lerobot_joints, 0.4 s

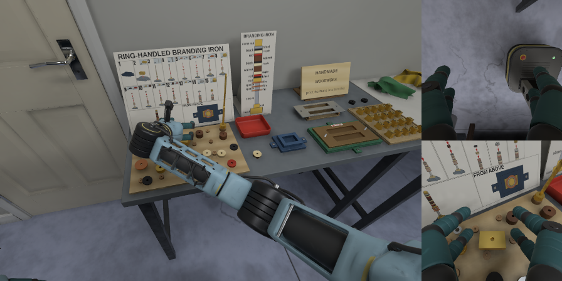R joints 49 -11 -50 66 -26 -89 161, 644 -18 866, 76 -38 -53, -45 -89 1, 58, tips 19 -37 131, 19 37 131, -19 37 131, -19 -37 131. L joints 85 114 -105 144 -105 77 -59, 251 370 788, 0 0 -100, 0 -100 0, 112, tips 19 66 131, 19 -66 131, -19 -66 131, -19 66 131. Torso joints 599. Base. Head -12 45. Camera 132 -15 1301, 69 -15 -71, -21 -98 0
{"right_j1.pos": 48.9, "right_j2.pos": -10.8, "right_j3.pos": -50.2, "right_j4.pos": 65.8, "right_j5.pos": -25.5, "right_j6.pos": -89.1, "right_j7.pos": 161.3, "right_grip.pos": 52, "right_thumb_x.pos": 18.6, "right_thumb_y.pos": -36.9, "right_thumb_z.pos": 131.2, "right_index_x.pos": 18.6, "right_index_y.pos": 36.9, "right_index_z.pos": 131.2, "right_middle_x.pos": -18.6, "right_middle_y.pos": 36.9, "right_middle_z.pos": 131.2, "right_ring_x.pos": -18.6, "right_ring_y.pos": -37.0, "right_ring_z.pos": 131.2, "left_j1.pos": 84.7, "left_j2.pos": 114.0, "left_j3.pos": -105.1, "left_j4.pos": 143.7, "left_j5.pos": -105.0, "left_j6.pos": 76.6, "left_j7.pos": -58.8, "left_grip.pos": 100, "left_thumb_x.pos": 18.6, "left_thumb_y.pos": 66.1, "left_thumb_z.pos": 131.0, "left_index_x.pos": 18.6, "left_index_y.pos": -66.1, "left_index_z.pos": 131.0, "left_middle_x.pos": -18.6, "left_middle_y.pos": -66.1, "left_middle_z.pos": 131.0, "left_ring_x.pos": -18.6, "left_ring_y.pos": 66.1, "left_ring_z.pos": 131.0, "t1.pos": 598.7, "forward.pos": 0.0, "left.pos": 0.0, "turn_left.pos": 0.0, "pan.pos": -11.9, "tilt.pos": 44.9}

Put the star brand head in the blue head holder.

{"right_j1.pos": 48.5, "right_j2.pos": -10.6, "right_j3.pos": -50.9, "right_j4.pos": 65.1, "right_j5.pos": -25.3, "right_j6.pos": -88.4, "right_j7.pos": 162.3, "right_grip.pos": 52, "right_thumb_x.pos": 18.6, "right_thumb_y.pos": -37.1, "right_thumb_z.pos": 131.2, "right_index_x.pos": 18.6, "right_index_y.pos": 37.3, "right_index_z.pos": 131.2, "right_middle_x.pos": -18.6, "right_middle_y.pos": 37.3, "right_middle_z.pos": 131.2, "right_ring_x.pos": -18.6, "right_ring_y.pos": -37.4, "right_ring_z.pos": 131.2, "left_j1.pos": 84.7, "left_j2.pos": 113.9, "left_j3.pos": -105.1, "left_j4.pos": 143.7, "left_j5.pos": -105.1, "left_j6.pos": 76.5, "left_j7.pos": -58.7, "left_grip.pos": 100, "left_thumb_x.pos": 18.6, "left_thumb_y.pos": 66.1, "left_thumb_z.pos": 131.0, "left_index_x.pos": 18.6, "left_index_y.pos": -66.1, "left_index_z.pos": 131.0, "left_middle_x.pos": -18.6, "left_middle_y.pos": -66.1, "left_middle_z.pos": 131.0, "left_ring_x.pos": -18.6, "left_ring_y.pos": 66.1, "left_ring_z.pos": 131.0, "t1.pos": 599.0, "forward.pos": 0.0, "left.pos": -0.2, "turn_left.pos": 0.0, "pan.pos": -11.9, "tilt.pos": 44.9}
